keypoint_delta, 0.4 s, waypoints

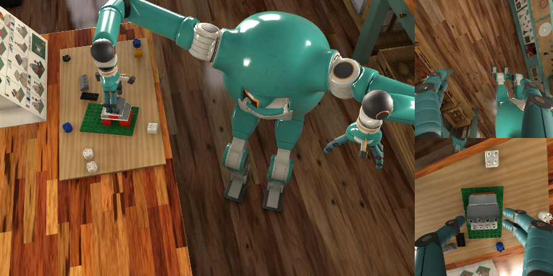R -329 1230 991, 0 100 -2, -11 -2 -99, 66, tips 0 -42 145, 12 41 146, -12 41 146. L 401 1125 696, 0 100 -1, -96 0 29, 126, tips 0 75 145, 12 -74 147, -12 -74 147. Base. Camera 2158, -1 83 56, 100 1 0

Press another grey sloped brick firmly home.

R501494500493498468511500534t500518500i500482500m500482500 L500500500 B500500500
